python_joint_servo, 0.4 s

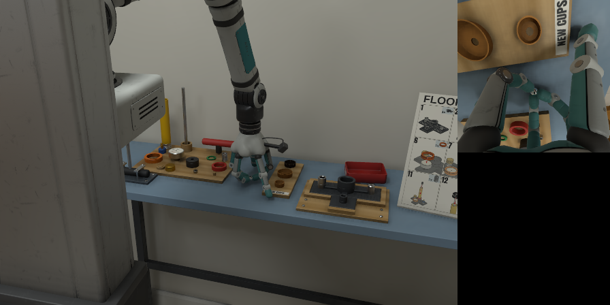R joints 18 67 88 0 24 -132, 578 -168 772, 0 0 -100, -40 92 0, 9, tips 0 -13 133, 101 -33 139, 8 11 132, -6 9 132, -102 -33 138. Torso joints 810. Base. Camera -592 -443 1356, 89 26 -38, 27 -96 -2
arm.servo_j([0.316, 1.174, 1.544, 0.008, 0.418, -2.309])
arm.gripper.move(0.009)
arm.move_thumb(0.000, -0.013, 0.133)
arm.move_index(0.101, -0.033, 0.139)
arm.move_middle(0.008, 0.011, 0.132)
arm.move_ring(-0.006, 0.009, 0.132)
arm.move_little(-0.102, -0.033, 0.138)
torso.move(0.810)
base.move(0.000, 0.000, 0.000)

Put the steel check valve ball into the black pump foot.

arm.servo_j([0.318, 1.152, 1.558, 0.008, 0.427, -2.306])
arm.gripper.move(0.000)
arm.move_thumb(0.000, -0.012, 0.132)
arm.move_index(0.105, -0.034, 0.135)
arm.move_middle(0.007, 0.009, 0.131)
arm.move_ring(-0.006, 0.008, 0.130)
arm.move_little(-0.105, -0.034, 0.136)
